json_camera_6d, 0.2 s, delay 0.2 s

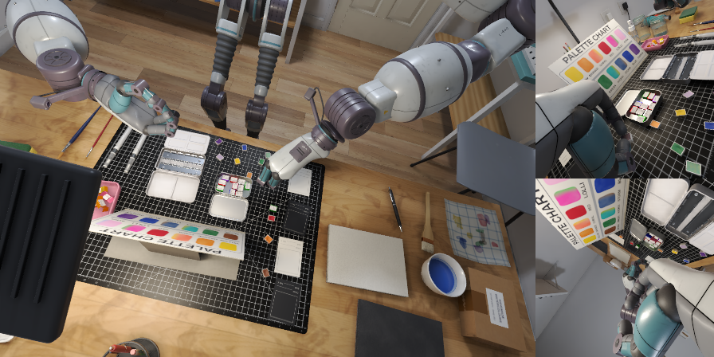R -198 -141 503, 83 -3 -56, 46 59 66, 9, tips 24 37 133, 26 78 135, 9 54 93. L 15 0 692, -28 42 87, 71 -52 48, 1, tips 25 -41 133, 27 -70 136, 9 -55 79. Base. Camera 654, 17 -46 -87
{"right": {"position": [-0.198, -0.141, 0.503], "rotation": [-0.309, 0.806, -0.505, 0.463, 0.591, 0.660], "gripper": 0.009, "thumb": [0.024, 0.037, 0.133], "index": [0.026, 0.078, 0.135], "middle": [0.009, 0.054, 0.093]}, "left": {"position": [0.015, 0.000, 0.692], "rotation": [-0.649, -0.746, 0.150, 0.709, -0.521, 0.476], "gripper": 0.001, "thumb": [0.025, -0.041, 0.133], "index": [0.027, -0.070, 0.136], "middle": [0.009, -0.055, 0.079]}, "base": [0.000, 0.000, 0.000]}

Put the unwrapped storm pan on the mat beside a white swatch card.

{"right": {"position": [-0.198, -0.141, 0.503], "rotation": [-0.309, 0.806, -0.505, 0.464, 0.592, 0.660], "gripper": 0.009, "thumb": [0.024, 0.037, 0.133], "index": [0.026, 0.078, 0.136], "middle": [0.009, 0.054, 0.093]}, "left": {"position": [0.023, 0.024, 0.737], "rotation": [-0.612, -0.743, 0.271, 0.765, -0.470, 0.439], "gripper": 0.000, "thumb": [0.025, -0.045, 0.131], "index": [0.028, -0.064, 0.133], "middle": [0.009, -0.055, 0.079]}, "base": [0.000, 0.000, 0.000]}
